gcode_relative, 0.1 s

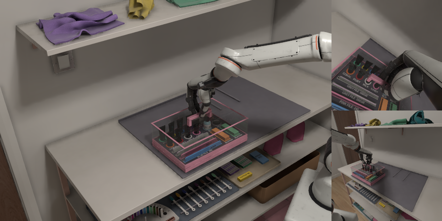R 586 -10 162, 2 -2 -100, 90 -44 2, 10, tips 21 55 176, 34 86 178, 9 87 177, -15 61 80, -31 59 72. Base. Camera 47 1097 931, 45 -72 -52, -86 -51 -5

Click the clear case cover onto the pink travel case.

G91 G1 X-0.1 Y0.1 Z-0.4 A0.0 B0.0 C0.0 S9.9
M100 (thumb) -0.5 -6.2 2.0
M100 (index) 0.5 4.0 1.0
M100 (middle) 0.0 3.4 1.1
